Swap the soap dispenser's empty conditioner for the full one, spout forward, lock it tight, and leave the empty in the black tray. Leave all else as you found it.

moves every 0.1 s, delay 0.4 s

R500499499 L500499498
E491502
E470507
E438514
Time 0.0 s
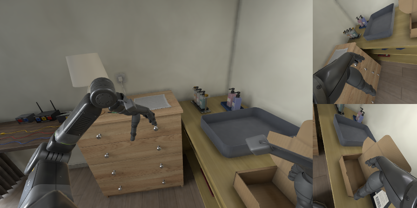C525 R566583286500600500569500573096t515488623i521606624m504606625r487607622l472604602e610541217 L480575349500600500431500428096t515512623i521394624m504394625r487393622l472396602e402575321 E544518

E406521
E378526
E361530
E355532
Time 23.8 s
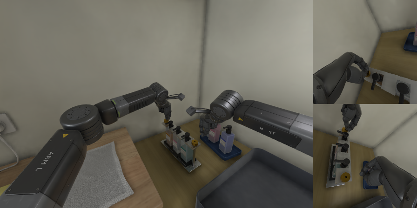C524 R549591360501600500506500600000t515552619i525550624m503547622r490540559l479539554e589549267 L510592401501600500474501403000t515451619i523443624m507444624r490459560l479460555e444547324 E525514

R496482497500504500500t498470503i502521502m499524503r500499504l500499503 L501475496500506500500t500520500i500483500m500479499
R491483494501510500500t499473501i501521500m501523501r500499508l500499506 L502476494500513500500t501514500i499488500m500487500
R486487492501513500500t500484500i499514499l500500505 L502482494500517500500m500495500
R484491491500514500500i497506498m501506499 L503487494500518501500
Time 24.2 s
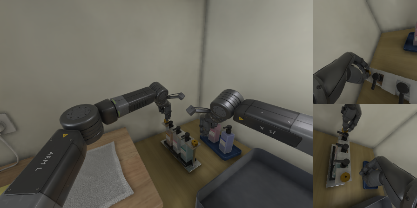C524 R549589359501600500506500600000t515543622i526556627m505554625r490541558l479540553e589548267 L510589401501600500474501404016t514468624i524437626m506437625r490460566l479461560e444546324 E525514

R485493492500515501500 L504490494500518501500
R485493492500515501500t501500501i498500499l500500501 L504490493500517500500
R486493492500514500500i499499500 L503490493500517500500
R487494492500512500500i500499500 L502490493500516500500
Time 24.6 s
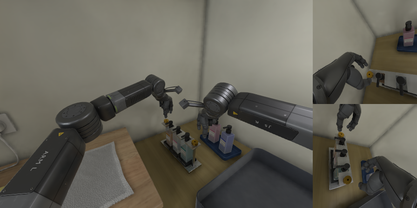C524 R545584358501600501520499598043t514518623i527576627m505576626r491540565l479539558e586544268 L511582399500600500456500410041t515481624i523425626m506424625r490460566l479461560e443545324 E525514

R491495494500509500500t500501500m501499500 L502493494500513500500
R494497495500506500500t500501500i500499499 L503495496500510500500e505498499
R497498497500504500500 L502497497e506498501
L501497498500502500500e504498500
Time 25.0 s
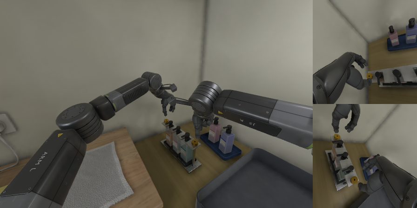C524 R538582355500600501540499592044t515517624i524576626m505576626r491540566l479539560e580540270 L512578397500600500435500424042t515482624i523425626m506425625r490460566l479461560e443545324 E525514

Le502500500
hold
hold
hold
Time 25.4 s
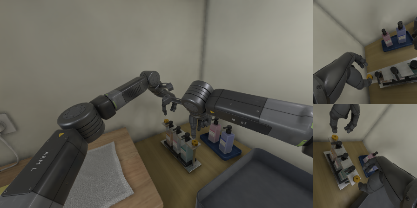C524 R536581354500600501548499588042t515518624i524575625m506575626r491540566l479539560e577539270 L513577396500600500426500432042t515482624i523425626m506425625r490460566l479461560e444545324 E525514

hold
R500500498
R501509499
R501519499
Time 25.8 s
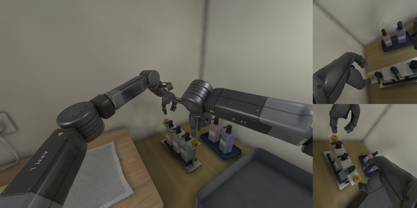C524 R536581353500600500548500588042t515518624i524575625m506575626r491540566l479539560e576538270 L512576396500600500426500433042t515482624i523425626m506425625r490460566l479461560e444545323 E525514

R502525499
R502524499500499500500 L501498498
R501520499
R500515498
R500508498
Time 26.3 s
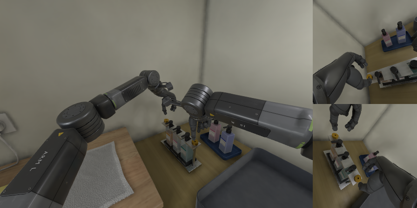C524 R536585353500600500548500588042t515518624i524575625m506575626r491540566l479539560e577540271 L512576396500600500426500432042t515482624i523425626m506425625r490460566l479461560e444545324 E525514

hold
hold
hold
hold
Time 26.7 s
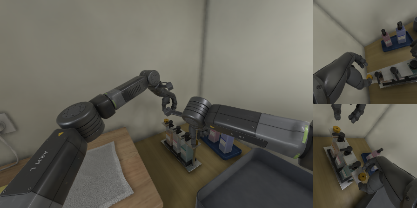C524 R536594353500600500547500588042t515518624i524575625m506575626r491540566l479539560e578545272 L513576396500600500426500432042t515482624i523425626m506425625r490460566l479461560e444545324 E525514

R500498499500501500500t500504500i500496500m500494499
hold
Rt500504500i500496500m500495500
Rt500504500i500496500m500496500
Ri500496500m500496500
Rt500503500i500496500m500495500
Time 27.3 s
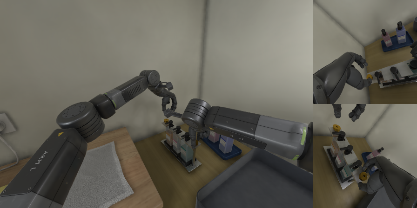C524 R536595353500600500548500588036t515521624i524572625m506571625r491540566l479539560e578545272 L513576396500600500426500432042t515482624i523425626m506425625r490460566l479461560e444545324 E525514

R500499498t500504500i500496500m500496500
Ri500496500m500496500
Rt500504500i500496500m499500500
Rt500499500i500496500m500501500
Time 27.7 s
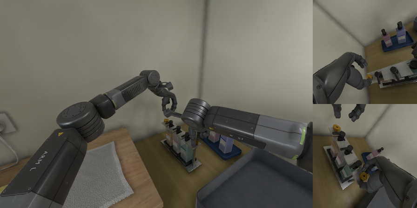C524 R536595353500600500548500588028t515524624i524567625m506566625r491540566l479539560e578545272 L513576396500600500426500432042t515482624i523425626m506425625r490460566l479461560e444545324 E525514

Ri500495500
Rt501518495i498492497m500490496r500500499l500500499
Rt504534487i497485494m499483493r500500497l501500497
Rt503526491i497489495m499487495
Rt503527490i498487495m500486494r500500497
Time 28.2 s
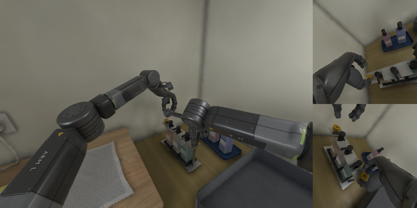C524 R536595353500600500548500588024t515526624i524563626m506566626r491540566l479539560e578545272 L513576396500600500426500432042t515482624i523425626m506425625r490460566l479461560e444545324 E525514

Rt503531487i497485494m500484493r500500497l501500497
Rt503534485i497483493m500483492
R501496499r499500497
R502493499t504536483i498482492m499481491r499500497l500500498
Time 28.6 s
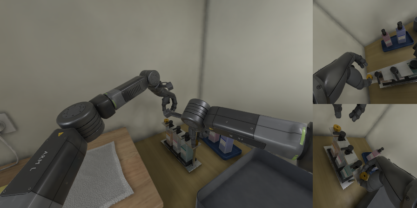C524 R536595353500600500547500588019t515529624i524562625m506564625r491540563l479539557e578545272 L513576396500600500426500432042t515482624i523425626m506425625r490460566l479461560e444544323 E525514

R505492500500499500500t504538482i498480492m498480491l500500498
R508492501501497500500t505542478i497478491m498478489r500501498
R512492502501495500500t505546474i495478490m498477488l500501498
R514493502501495500500t505547473r500501499
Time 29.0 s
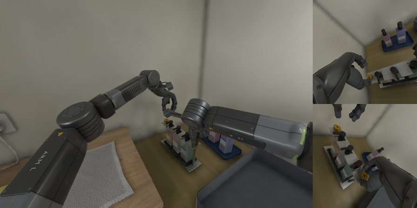C524 R536594353500600500547500588019t516529624i523562625m507564625r490540560l479539554e578545271 L513576396500600500426500432042t515482624i523425626m506425625r490460566l479461560e444544323 E525514

R516493502501495500500r500501499
R517494502501495500500t503546474i498476489r500501499l500501499
R518494502501495500500
R518495502500495499500
